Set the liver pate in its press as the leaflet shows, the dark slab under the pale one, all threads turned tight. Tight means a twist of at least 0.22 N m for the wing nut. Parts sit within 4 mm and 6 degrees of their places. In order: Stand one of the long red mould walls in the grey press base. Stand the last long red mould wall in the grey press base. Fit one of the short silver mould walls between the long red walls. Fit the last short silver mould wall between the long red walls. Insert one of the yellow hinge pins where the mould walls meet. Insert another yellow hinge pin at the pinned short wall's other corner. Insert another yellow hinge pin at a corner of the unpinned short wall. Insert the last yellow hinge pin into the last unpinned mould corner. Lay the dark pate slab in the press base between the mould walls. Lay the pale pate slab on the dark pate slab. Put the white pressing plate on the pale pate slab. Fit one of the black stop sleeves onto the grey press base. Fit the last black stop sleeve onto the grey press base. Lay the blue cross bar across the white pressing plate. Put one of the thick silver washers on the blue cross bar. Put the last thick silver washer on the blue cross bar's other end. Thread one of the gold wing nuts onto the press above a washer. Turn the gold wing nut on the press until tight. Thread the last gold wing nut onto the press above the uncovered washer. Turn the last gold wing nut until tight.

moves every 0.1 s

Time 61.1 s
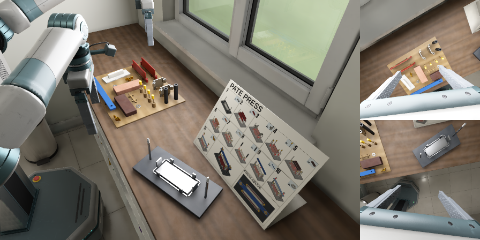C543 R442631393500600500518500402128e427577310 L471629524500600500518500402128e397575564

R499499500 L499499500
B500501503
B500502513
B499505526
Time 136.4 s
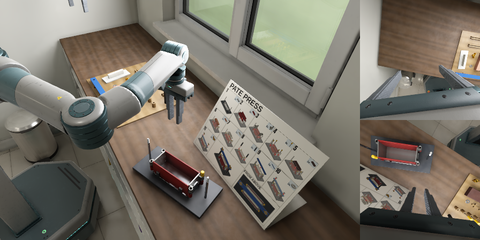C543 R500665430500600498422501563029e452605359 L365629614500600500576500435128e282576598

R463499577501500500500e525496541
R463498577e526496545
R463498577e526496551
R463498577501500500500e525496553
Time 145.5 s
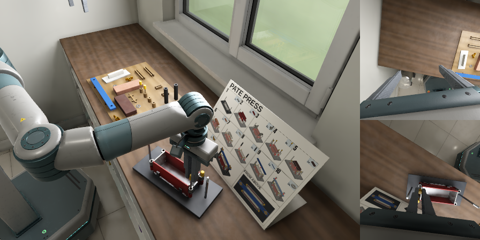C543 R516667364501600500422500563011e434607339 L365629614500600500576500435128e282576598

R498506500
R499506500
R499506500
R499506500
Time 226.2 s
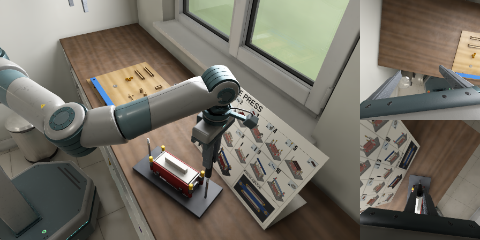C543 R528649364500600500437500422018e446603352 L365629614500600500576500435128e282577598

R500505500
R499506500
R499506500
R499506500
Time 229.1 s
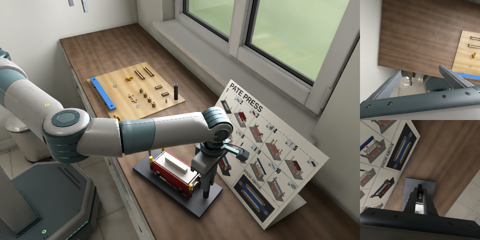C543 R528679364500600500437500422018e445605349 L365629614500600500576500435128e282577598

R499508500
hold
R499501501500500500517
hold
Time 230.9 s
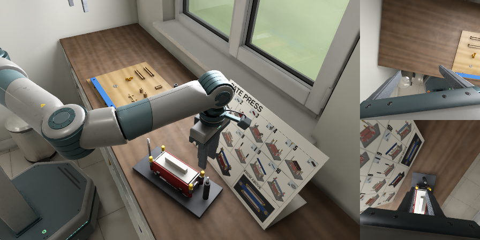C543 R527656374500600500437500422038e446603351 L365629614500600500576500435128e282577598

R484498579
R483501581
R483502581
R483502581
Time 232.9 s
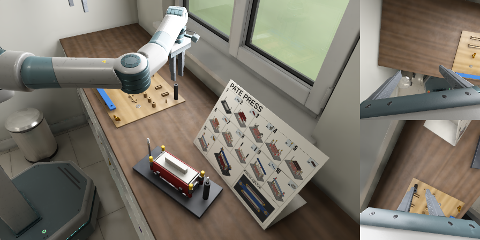C543 R503661493500600499437499422038e470607418 L365629614500600500576500435128e282577598

R495529521
R497526509
R498519503
hold
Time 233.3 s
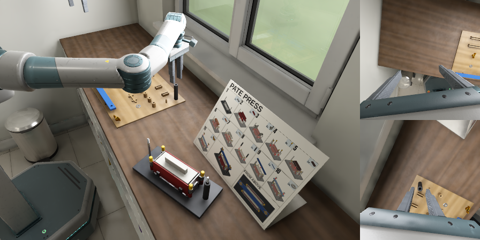C543 R501670501500600500437500422038e469611422 L365629614500600500576500435128e282577598

R498505500
hold
hold
hold
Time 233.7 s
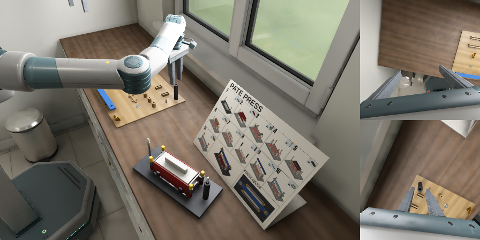C543 R501672501500600500437500422038e469612422 L365629614500600500576500435128e282577598

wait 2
R499506499
R500515499
R500523498
R499526498
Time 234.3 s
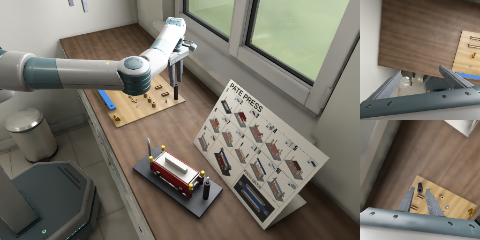C543 R501674501500600500437500422038e469613421 L365629614500600500576500435128e282577598

R499522499
R499515499
R499508500
R499503500
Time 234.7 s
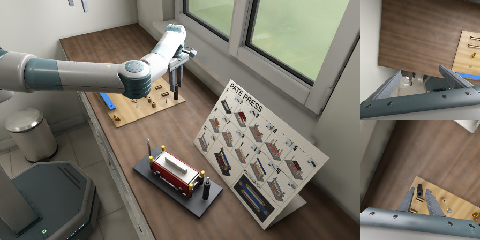C543 R501682500500600500437500422038e469616421 L365629614500600500576500435128e282577598

hold
hold
R499499500500500500462
hold
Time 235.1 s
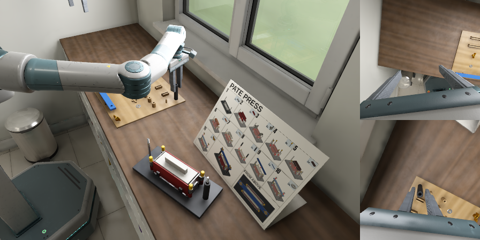C543 R501682500500600500437500422020e469616421 L365629614500600500576500435128e282577598

hold
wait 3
R498490499
R498479499
R498459497
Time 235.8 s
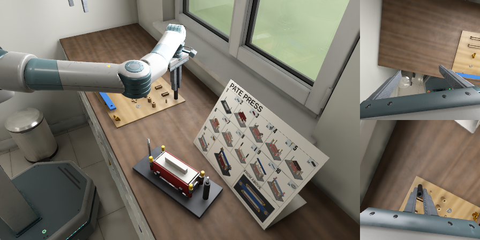C543 R501680500500600500437500422018e469615421 L365629614500600500576500435128e282577598

R497444492
R492442474
R487448453
R482460435
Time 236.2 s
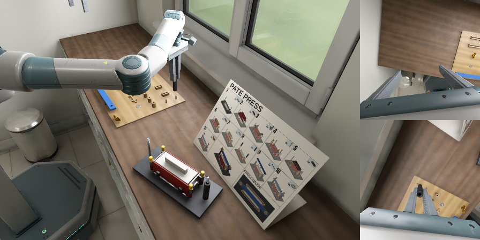C543 R500664495501600500437500422018e470609415 L365629614500600500576500435128e282577598

R480469424
R478475420
R477477418
R477477418
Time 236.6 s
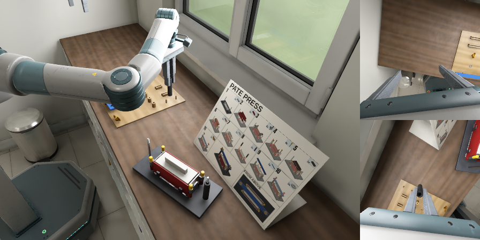C543 R494655472501600500437501422018e467606392 L365629614500600500576500435128e282577598

R477478418
R476478418
R476478418
R476477418
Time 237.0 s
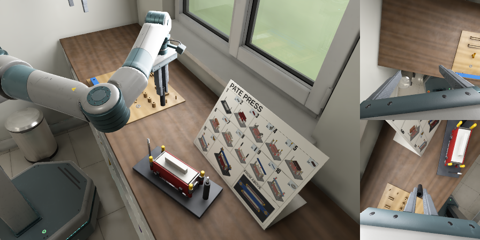C543 R488649446501600500437501422018e458604370 L365629614500600500576500435128e282577598

R477477418
R477477419
R477479421e456499445
R479486428e457501452
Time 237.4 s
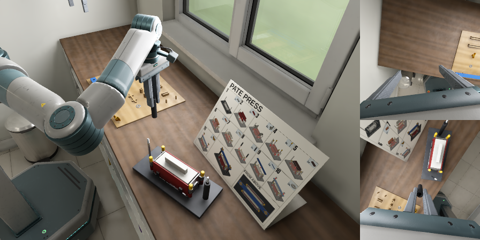C543 R483642421501600500437501422018e445602350 L365629614500600500576500435128e282577598

R481496437e460505459
R486511456e468503470
R491522473
R496524488
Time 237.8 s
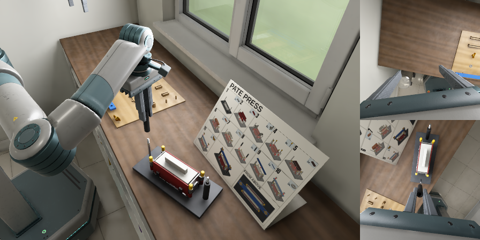C543 R478644405500600500437500422018e434603338 L365629614500600500576500435128e283577598

R498519495
R498511499
hold
hold
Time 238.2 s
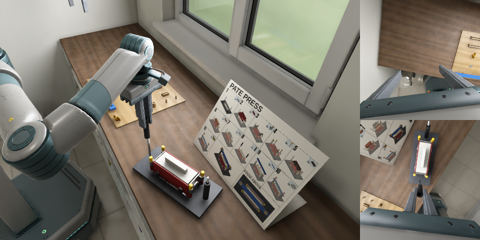C543 R478649404500600500437500422018e432603336 L365629614500600500576500435128e283577598

hold
R499499500
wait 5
R499499500
R500501500
R500503501
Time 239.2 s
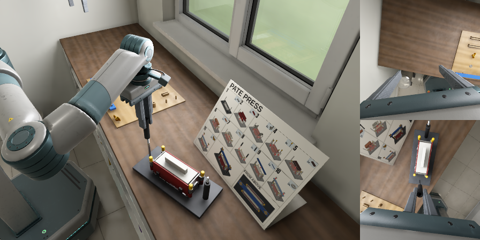C543 R478649404500600500437500422018e432603336 L365629614500600500576500435128e283577598

R500505501
R499505501
R499506500
R499506500
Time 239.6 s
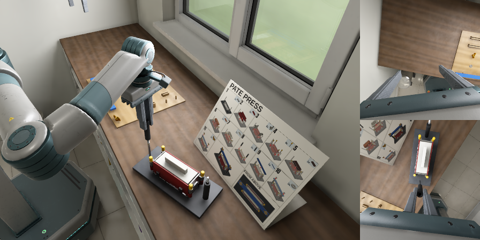C543 R479651404500600500437500422018e432603336 L365629614500600500576500435128e283577598

R499506500
R499506500
R498506500
R498506500
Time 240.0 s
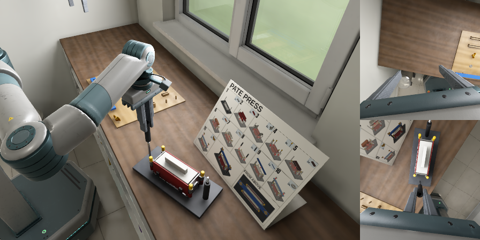C543 R479653404500600500437500422018e431603336 L365629614500600500576500435128e283577598

R498506500
R498506500
R499506500
R499506500
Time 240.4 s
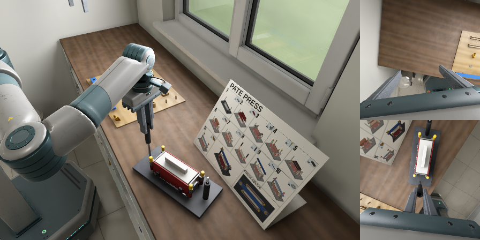C543 R479655404500600500437500422018e431603335 L365629614500600500576500435128e283577598

R499506500
R499505500
hold
R498501499
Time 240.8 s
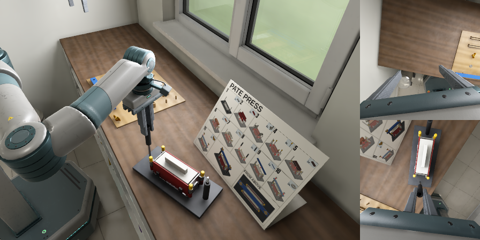C543 R479658404500600500437500422018e431603335 L365629614500600500576500435128e283577598

hold
hold
hold
hold
R499505500
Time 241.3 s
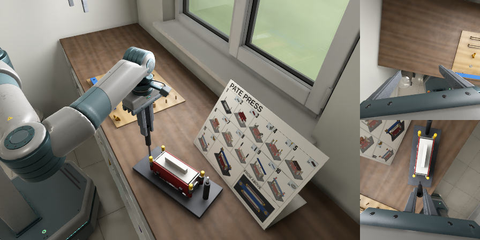C543 R479658404500600500437500422018e430603335 L365629614500600500576500435128e283577598

R499512500
R499522500
R499529501e500503499
R498534500
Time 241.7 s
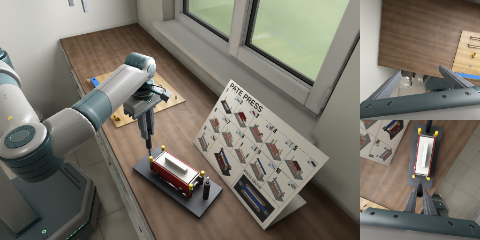C543 R479662404500600500437500422018e430603335 L365629614500600500576500435128e283577598

R498535500
R499532500
R499529500
R499523501
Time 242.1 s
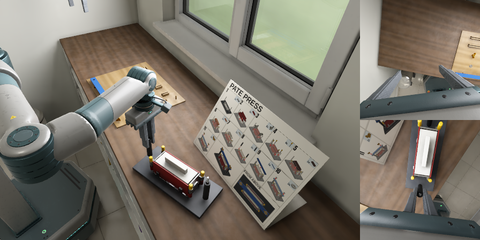C543 R479674404500600499437500422018e430603335 L365629614500600500576500435128e283577598

R499519501
R499513501
R499509500
hold
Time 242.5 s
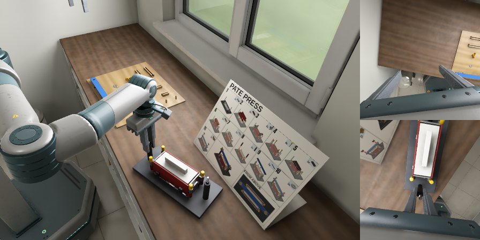C543 R479680404500600500437500422018e430603335 L365629614500600500576500435128e283577598

R499501500501500500517
hold
hold
hold
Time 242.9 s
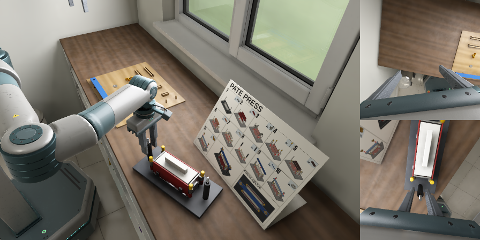C543 R479680405500600500437500422035e430603335 L365629614500600500576500435128e283577598

hold
hold
hold
hold
R499491500
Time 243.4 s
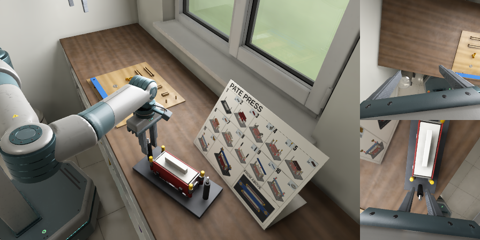C543 R479680404500600500437500422035e430603335 L365629614500600500576500435128e283577598

R499481500
R498462500e501502501
R497446502e503503503
R493435508500501500500
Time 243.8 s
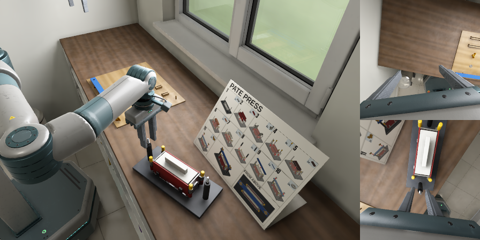C543 R479672405500600501437500422035e429603334 L365629614500600500576500435128e283577598

R487436518499502500506
R476454535499503500500
R466475550499504500500
R459493562499505500500
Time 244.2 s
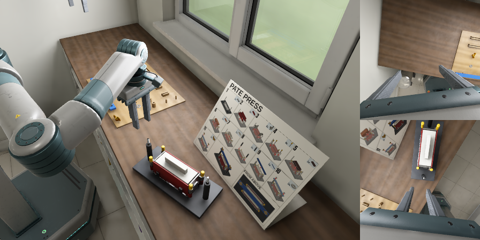C543 R472656415500600500435500424041e434603338 L365629614500600500576500435128e283577598

R455502567500506500500
R454506568500506500500
R453507569501506500500
R453507569501506501500
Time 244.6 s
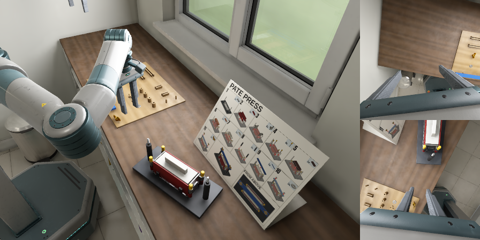C543 R458657436501600499430500429041e446603351 L365629614500600500576500435128e283577598

R453507569501506501500
R454507569501506501500e545502572 Le503501500
R454506569500506500500
R454506568500506500500
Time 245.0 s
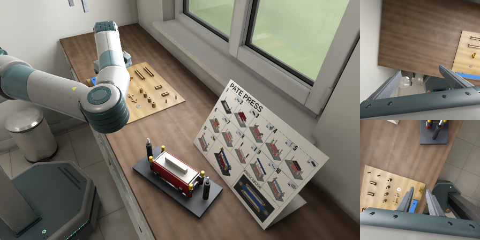C543 R445660454501600500426500433041e459605372 L365629614500600500576500435128e283577598

R453506568500506500500
R453507568501506500500
R454507569501506500500e521503596 Le503501500
R454507569501506500500e515502596
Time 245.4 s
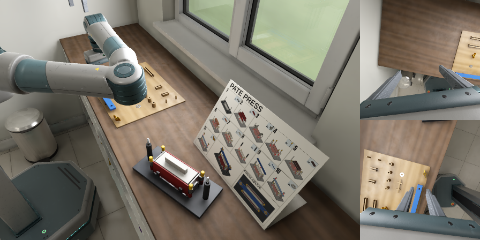C543 R429662478501600499421500438041e468606401 L365629614500600500576500435128e282577598

R454506569501506501500
R454506567501506501500
R456507565501505500500
R461514557501505500500
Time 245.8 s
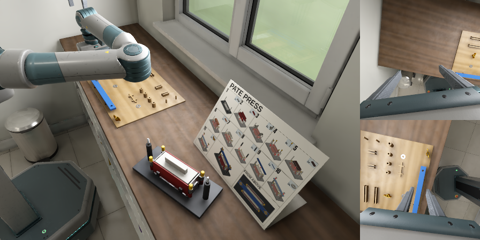C543 R417664496500600499418500443041e469606430 L365629614500600500576500435128e282577598

R468521546501504500500
R478528530
R488530517e494517521
R495526507
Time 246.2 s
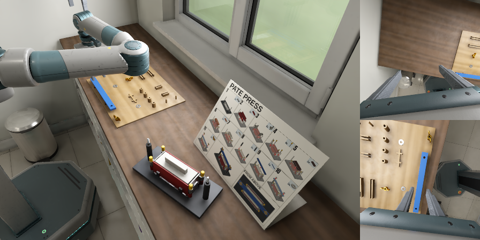C543 R409672508500600499416500446041e466611446 L365629614500600500576500435128e282577598

R498519502
hold
R499505499500500500500
hold
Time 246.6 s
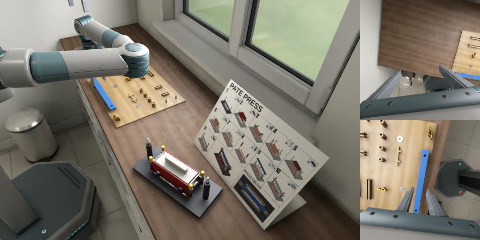C543 R408677509500600500416500446041e466613447 L365629614500600500576500435128e282577598

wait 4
R500499499
R501500498
hold
hold
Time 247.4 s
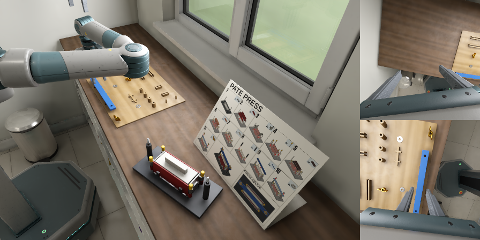C543 R409677508500600499416500446041e466614446 L365629614500600500576500435128e282577598

hold
R499499499
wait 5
R499505499
R499512499
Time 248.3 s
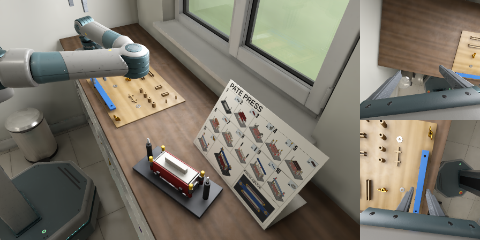C543 R409678508500600500416500446041e466614446 L365629614500600500576500435128e282577598

R499521499500501500500
R499528499
R500532499
R499532499
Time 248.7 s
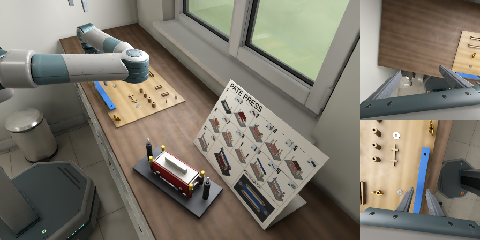C543 R409686508500600499416500446041e465619446 L365629614500600500576500435128e282577598

R499529499
R500523499
R500517499
R500511499
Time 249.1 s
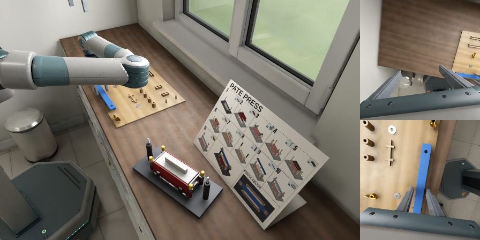C543 R409693508500600499416500446041e465624445 L365629614500600500576500435128e282577598

hold
R499503500
hold
hold
